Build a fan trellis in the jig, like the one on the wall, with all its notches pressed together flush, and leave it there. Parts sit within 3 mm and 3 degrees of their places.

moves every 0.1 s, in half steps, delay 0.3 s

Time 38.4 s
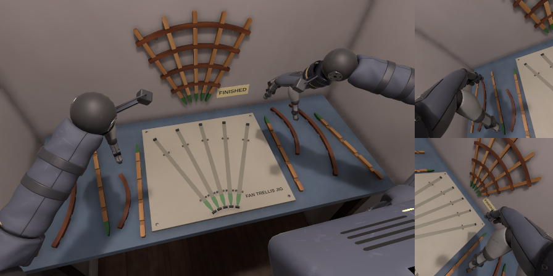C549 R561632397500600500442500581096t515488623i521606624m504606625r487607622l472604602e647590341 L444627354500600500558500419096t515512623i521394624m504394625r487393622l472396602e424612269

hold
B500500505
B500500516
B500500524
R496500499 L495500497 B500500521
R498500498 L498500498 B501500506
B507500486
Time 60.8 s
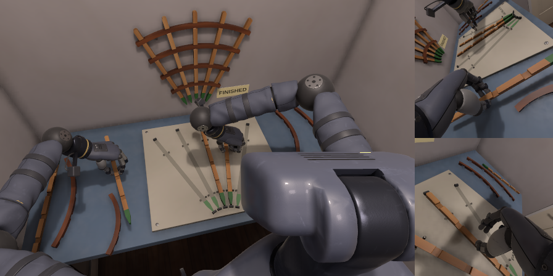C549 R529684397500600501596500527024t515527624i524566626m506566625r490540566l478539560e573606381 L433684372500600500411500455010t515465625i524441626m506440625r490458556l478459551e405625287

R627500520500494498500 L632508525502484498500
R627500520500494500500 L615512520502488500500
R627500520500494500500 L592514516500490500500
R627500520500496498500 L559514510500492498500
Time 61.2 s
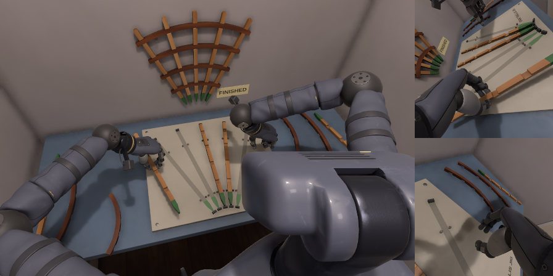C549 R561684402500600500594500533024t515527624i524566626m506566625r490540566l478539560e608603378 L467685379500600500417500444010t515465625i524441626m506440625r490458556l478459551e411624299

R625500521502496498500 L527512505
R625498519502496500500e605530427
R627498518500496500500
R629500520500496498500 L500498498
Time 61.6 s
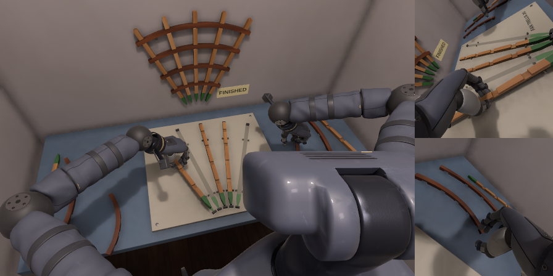C549 R586684406499600500593501537024t515527624i524566626m506566625r490540566l478539560e628605370 L481688381500600500420500440010t515465625i524441626m506440625r490458556l478459551e415624305

R628502522502496498500
R627508520
R623514519
R606524516500498500500
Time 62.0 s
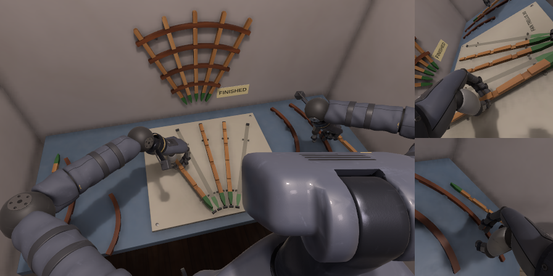C549 R618684411499600500591501540024t515527624i524566626m506566625r490540566l478539560e652613348 L482688381500600500420500440010t515465625i524441626m506440625r490458556l478459551e415625306

R584530516
R553526511
R525518504502500498500 Lt502489496i498506498m500505497r499499499
R508510501
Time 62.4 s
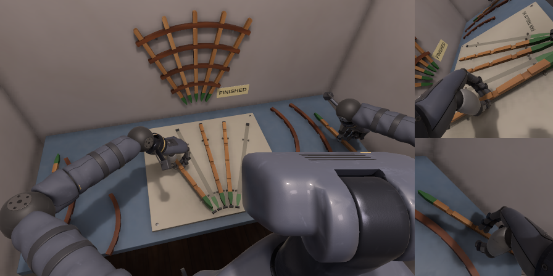C549 R642689414499600500591501542024t515527624i524566626m506566625r490540566l478539560e659618337 L482688381500600500420500440010t515465625i524441626m506440625r490458556l478459551e415625306

hold
L500500500
hold
hold
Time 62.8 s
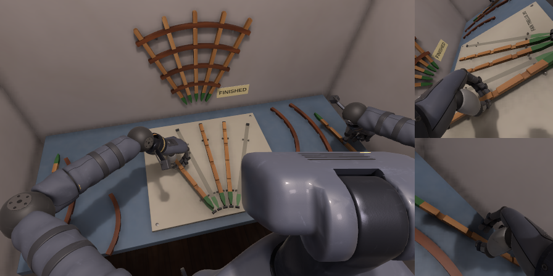C549 R646692415500600500591500542024t515527624i524566626m506566625r490540566l478539560e659618336 L482688381500600500420500440010t515465624i523441626m506441624r490457556l478459551e415625306

hold
R498498500
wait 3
R500508500 L500504500
R500516500 L500508500500502502500
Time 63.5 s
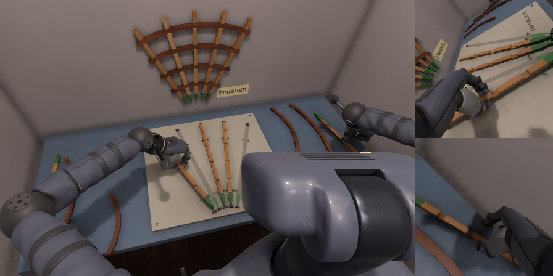C549 R645692415500600500591500542024t515527624i524566626m506566625r490540566l478539560e659618337 L482688382500600500420500440010t515465624i523441626m506441624r490457556l478459551e416625306

R500520500 L500514500e503500504
R500520498t500503500i500495500m500496500 L500518500e502504502
R500514498t500504500i500494500 L500516500e502506502
R500508500t500504500i500494499m500495500 L500514500e500506498
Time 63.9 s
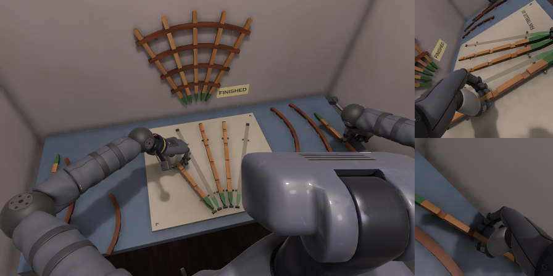C549 R645695415500600500591500542024t515527624i524566626m506566625r490540566l478539560e659618338 L482690381499600500419499441010t515465624i523441626m506441624r490457556l478459551e416625306

Rt500504500i500494499m500495500 L500512498e500508498
Rt500503500i500495500m500495500 L500508500t501492498i499505498m500503499e500506498
Rt500499500i500501500m500495500 L500502500t500497500i500502500m500501500e500498500
Rt500501500i500499500m500499500 Lt500501500i500499500m500499500
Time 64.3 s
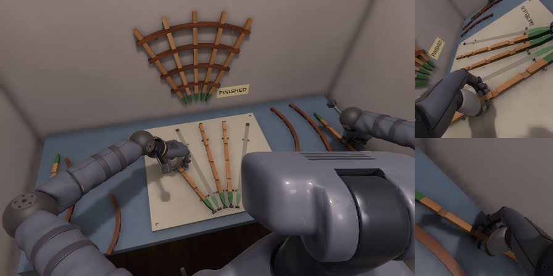C549 R645697415500600500591500542013t515532624i524559625m506560625r490540566l478539560e658618339 L482694381500600500420500441010t515465624i523441626m506441624r490457556l478459551e416627307

Rt500506499i499497499m500499499r500500499l500500499 Lt500502500i500498500m500498500
Rt501511497i499495499m500498498r500500497l501500497 Lt500503500i500497500m500497500
Rt501513496i499494498m499495498 Lt500504500i500496500m500496500
Rt501511497r500500497l501501497 Lt500504500i500495500m500496500r500502504l500501502
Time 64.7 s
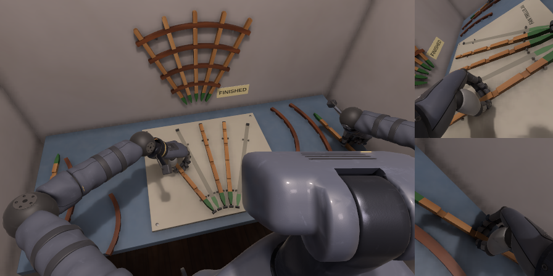C549 R645697415500600500591500542012t515531625i524558625m507558626r490540566l478539560e658618339 L482694381500600500420500441013t515467625i523440626m506440625r490457556l478459551e416627307

Ri499493498m499494498r500500497 Lr500501504l501502505
Rt501511497r500500497l501500498 Lt500502500r500502507l500501504
Rr500500497l500500498
Lr500499503l500500502
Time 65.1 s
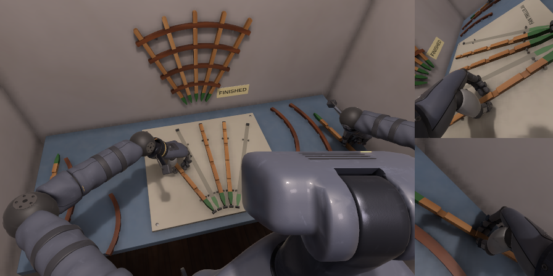C549 R645697415500600500591500542010t515533624i524558625m506558625r490540562l479540556e658618339 L482694382500600500419500441022t515472625i523434626m506435625r490459559l478460554e416627307

Rr500501497l500500498 Lm500499501r500500502
Lr500500502l501500502
Rm500495498r500501498l500501498
Lr500500501l501500502
R500498500 L500498500
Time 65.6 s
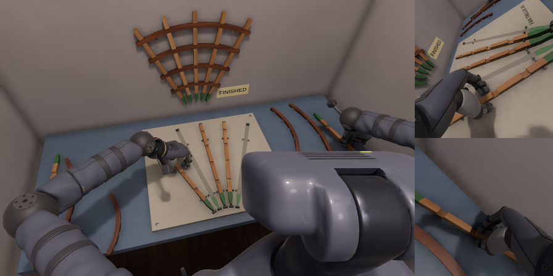C549 R645697415500600500591500542010t515533624i524557626m506558625r490541558l479540553e658618339 L482694382500600500419500441024t515473625i523434626m506434625r490459564l478460557e416627307

R500488500r500501499l500501499 L500490500
R498472500 L500480500l500501501
R494458499500496500500 L493468497500496500500
R484450501500490500500 L485462495500490500500
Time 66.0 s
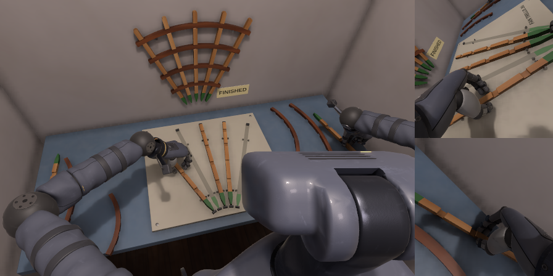C549 R645696415500600500591500542010t515533624i524557626m506558625r490542557l478541551e658618338 L482693382500600500419500441024t515473625i523434626m506433626r490459566l479460559e416626307

R456454504500476500500 L464466490500474500500
R426466509500460500500 L442476484500458500500
R402482509500446500500 L419488476500444498500e460470436
R383494506500434500500 L406496472500434498500
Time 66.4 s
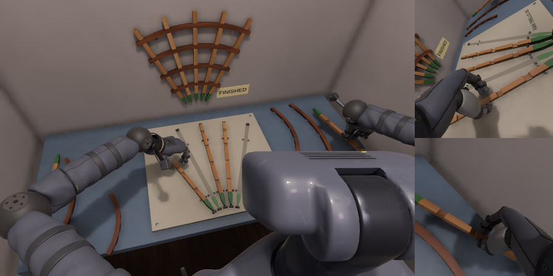C549 R643687416500600500588500547010t515533624i524557626m506558625r490542556l478542551e660618336 L479686381499600500423500436024t515473625i523434626m506433626r490459566l478461560e415623305

R377498503500430500500 L401498471500428500500
R378500501500428500500 L399500471500426500500
R380500497500426502500 L400500473500426500500
R383500490500424502500 L400500473500426500500
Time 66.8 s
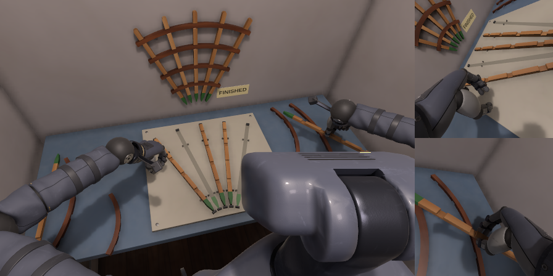C549 R616684417501600500554500584010t515533624i524557626m506558625r490542556l478542551e658617339 L458684375500600500466500406024t515473625i523433626m506433626r490459566l478461560e405617288

R383500484500422502500 L397500471500428500500e488498455
R385500480500422500500 L397500471500428500500
R390500475500422500500 L400500473498426500500
R391500470498420502500e473486533 L400502473498426500500
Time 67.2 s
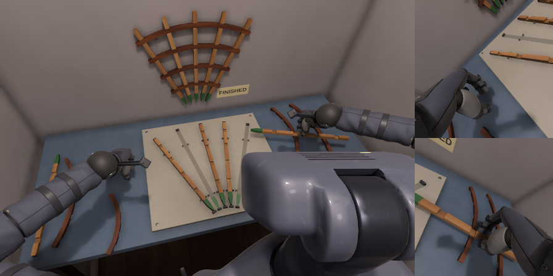C549 R590684416500600500499500600010t515533624i524557626m506558625r490542556l478542551e654616345 L435684369500600500521500402024t515473625i523433626m506433626r490459566l478461560e401618275

R394500466498420502500e470484538 L400500473500428502500
R397500459500420502500e463482541 L397500471500428502500
R402506452500420502500 L397500471498426500500
R408508451500422502500 L399502471498426498500e502502514
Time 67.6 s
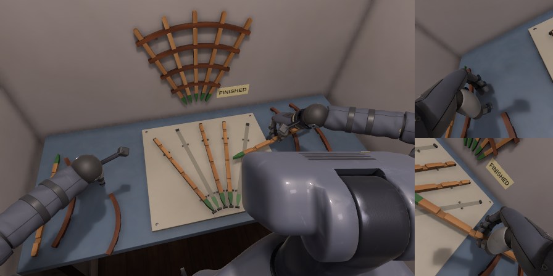C549 R566684409501600500442500581010t515533624i524557626m506558625r490542556l478542551e648613353 L413684363500600501570501429024t515473625i523433626m506433626r490459566l478461560e400619270

R423512455498432500500 L402508473500428500500e503498518
R440516460498446500500 L404516474500430500500
R463516472498466502500 L417524476498440500500
R481512487500482502500 L434528481498452500500
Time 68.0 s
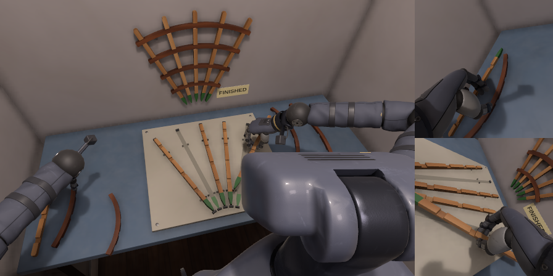C549 R546686399501600500407500536010t515533624i524557626m506558625r490542556l478542551e637609364 L390685356500600501597500477024t515473625i523433626m506433626r490459566l478461560e400619272

L459526489500470502500
R500500498 L481518495500486502500
L493508497500494502500
hold
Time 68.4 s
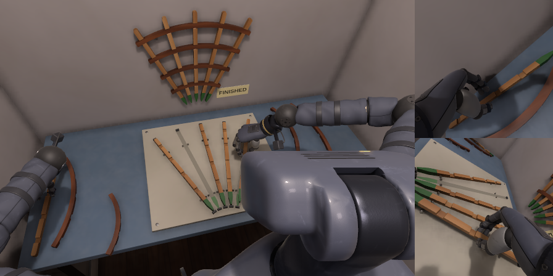C549 R540688395500600500402500519010t515533624i524557626m506558625r490542556l478542551e633610367 L375691352500600500599500514024t515473625i523433626m506433626r490459566l478461560e401623277

hold
L500500500
hold
hold
R502500500
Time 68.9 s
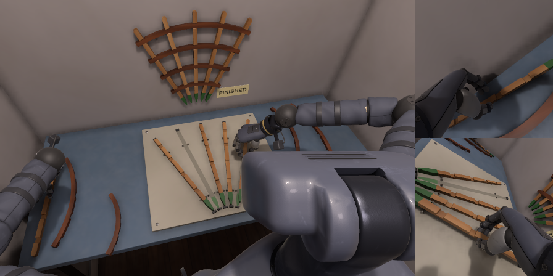C549 R540688395500600500402500519010t515533624i524557626m506558625r490542556l478542551e633610367 L374692352500600500599500517024t515473625i523433626m506433626r490459566l478461560e402623277

hold
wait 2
R500504498 L502508500
R497510496500502500500 L502516500
R497514496 L500520500
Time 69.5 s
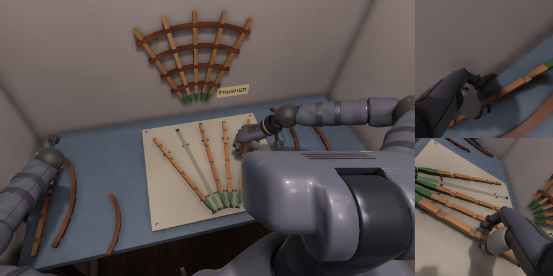C549 R540688395500600500402500519010t515533624i524557626m506558625r490542556l478542551e634610367 L374692352500600500599500517024t515473625i523433626m506433626r490459566l478461560e402623277

R498518500500502500500 L500520500t500495500i500505500m500505500
R500516500 L500516500t500494500i500506500m500506500
R500514500 L500510500t500494500i500506500m500506500
R500510500 Lt500495500i500506500m500506500
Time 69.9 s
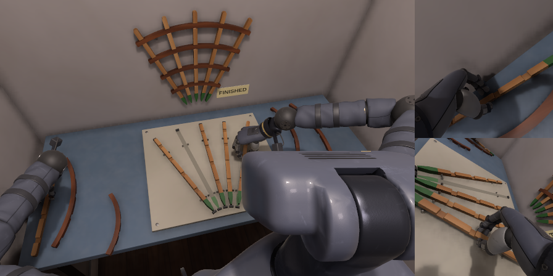C549 R540691394500600500402500521010t515533624i524557626m506558625r490542556l478542551e633611367 L374696352500600500599500517022t515472625i523435626m506435626r490459566l478461560e402625278

R500508500t501508498i499495498m500496498r500501500 Lt500495500i500506500m500506500
Rt500503499i499498499m500499499 Lt500497499i500502499m500502499
Rt500499500i500501500m500501500r500499500 Lt501492497i499503498m500503497r500500499l501500498
Rt500498500i500502500m500502500r500499500 Lt501487496i499505498m499504497r500500497
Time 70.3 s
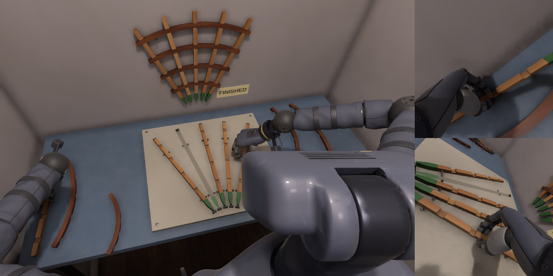C549 R540694394500600500402500521010t515533624i524557626m506558625r490542556l478542551e632612368 L374697352499600500599501517011t515467625i524441626m506441626r490459566l478461560e402625278

Rt500497500i500503500m500503500 Lt501487496i499506498m499505498l501500497
Rt500496500i500505500m500504500 Lm499506498r500500497
Rt500496500i500507500m500506500r500500503l500499504 Lr500500497l501499497
Rt500498500m500505500r500499504l500499503
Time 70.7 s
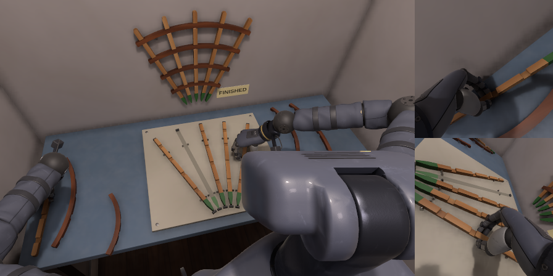C549 R540694394500600500402500521015t515530624i524559625m506560625r490542556l478542551e632613368 L374697352500600500599500517010t515466625i524441626m506441626r490460563l479461558e402625278

Rr500499507l501498506 Lm500506497r500500497l500500498
Rl500499503 Ll500500498
Rr500500504l500500503 Lr500499497l500500498
Rl500500502
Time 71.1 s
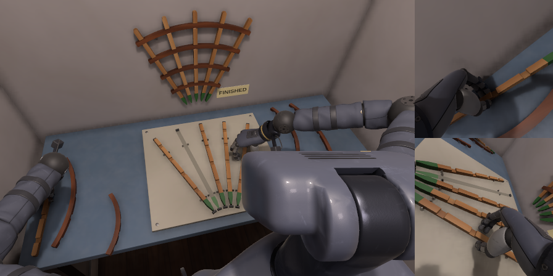C549 R540694394500600500402500521024t515527624i524566625m506566625r491541560l478540554e632612368 L374697352500600500599500517010t515466625i524441626m506441626r490460561l479460555e402625278

Rt500501500r500500502l501499502 Lr500499498l500499498
hold
hold
R500490500l500500501 L500486500r500499499l500499499
R502478500 L500472500
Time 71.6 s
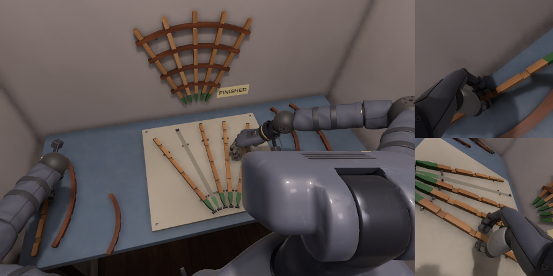C549 R540694394500600500402500521024t515527624i524566625m506566625r491541566l479539559e632612368 L374697352500600500599500517010t515466625i524441626m506441625r490459557l478460552e402625278

R504466501500504500500 L506458501500504498500e495476497
R507462505500512500500e512486490 L515450503500510498500
R521466513500530500500 L537452512500524500500
R534476520500548500500 L560466518500540500500
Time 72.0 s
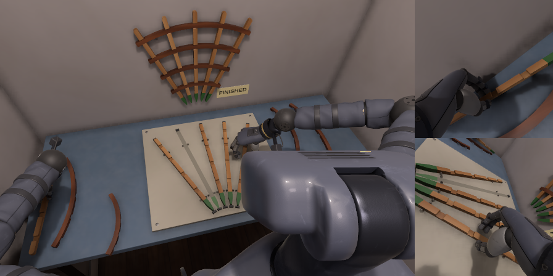C549 R540690395500600500402500522024t515528624i524566625m506566625r491541566l479539560e634612367 L375692352500600500599500515010t515466625i524441626m506441625r490458556l478459551e401623277

R548490528498566500500e536516471 L581484524500556500500
R555494535500578500500e530522474 L595494532500566500500
R557500537500584500500 L601500533500568500500
R556500539500586500500 L603500533500570500500
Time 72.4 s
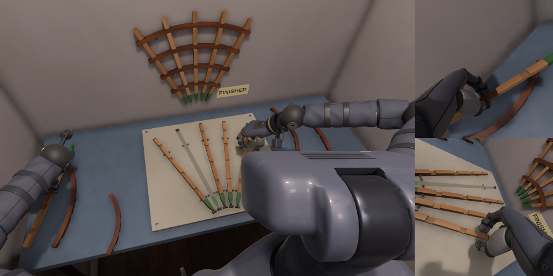C549 R547684399500600500416500554024t515528624i524566625m506566625r491541566l479539560e640611362 L387684356500600500599500486010t515466625i524441626m506441625r490458556l478459551e400619274

R558500539500586500500 L603502531500570500500
R558500539500586498500 L601500533500570498500
R560502538500586498500e479498518 L603500533500570498500
R558500539500586500500e474494523 L603500533502570498500
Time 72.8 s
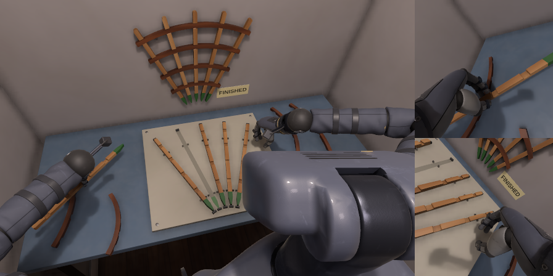C549 R560684407499600500466500594024t515528624i524566625m506566625r491541566l479539560e643614359 L410684363499600500578501437010t515466625i524441626m506441625r490458556l478459551e400619273

R558500539500586500500 L601500533502572498500
R557502537498586498500 L601500533500572500500
R559502536498586498500 L603500533500570500500e512492545
R557504537500586498500e462500527 L604500535500570498500e517488552
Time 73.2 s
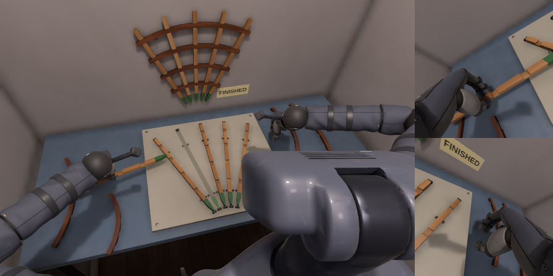C549 R572684415499600500522500597024t515528624i524566625m506566625r491541566l479539560e640614361 L430684369500600500540500408010t515466625i524441626m506441625r490458556l478459551e401619276

R557510537498584498500e459494530 L602498535500570498500e520492557
R555514537498582498500e456498528 L601498533502570500500e530494566
R548524532500572498500e461510523 L601500533502570500500
R539530526500558500500e467518522 L601500533500570498500
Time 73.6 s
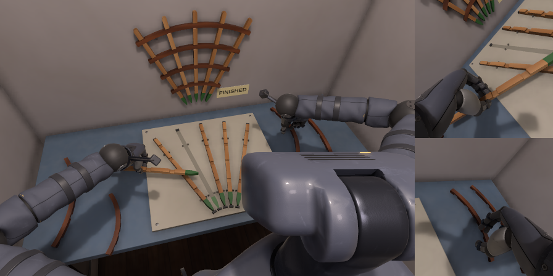C549 R587685424499600500582500557024t515528624i524566625m506566625r491541566l479539560e632614368 L456684377500600499480499402010t515466625i524441626m506441625r490458556l478459551e406618289

R525528516500536500500e480512512 L601504533500570500500
R511518506500516500500 L599508531500568500500
R504510501500506500500 L586514526500560500500i499507497m500505498r499499500
R500502500 L568516518502548498500
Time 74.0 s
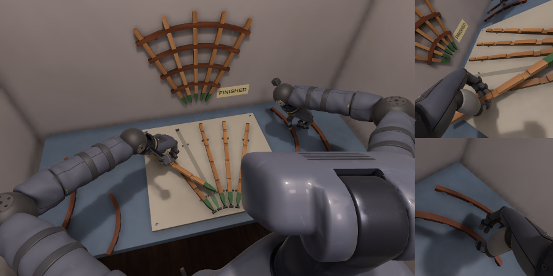C549 R595690430500600500598501518024t515528624i524566625m506566625r491541566l479539560e626616372 L476684384500600500438500422010t515466625i524441626m506441625r490458556l478459551e412617301

L543514513502530498500
L519510507502516500500
L506506501
hold
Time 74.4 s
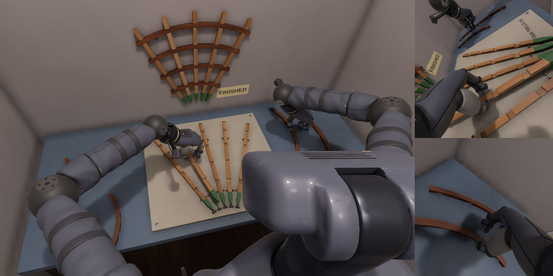C549 R596692430500600500599500513024t515528624i524566625m506566625r491541566l479539560e624617373 L494688389500600500411500455010t515466625i524442625m506441625r490457556l478459551e426626317

hold
hold
hold
R500508498 L500502500500498500500
R499516494500502500500 L500506498500496500500
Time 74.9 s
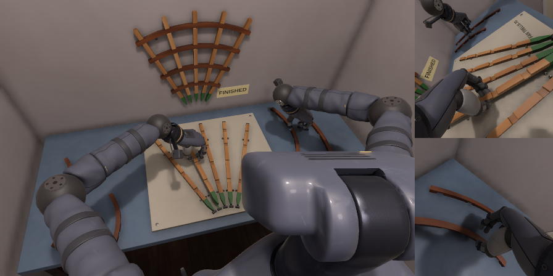C549 R596692430500600500599500514024t515528624i524566625m506566625r491541566l479539560e624617373 L495688389500600500410500457010t515466625i524442625m506441625r490457556l478459551e427627318

R499520496 L502514498
R500520498t500504500i500495500m500496500 L500518500
R500516500t500505500m500495500 L500518500
R500508500t500505500i500494500m500495500 L500514500
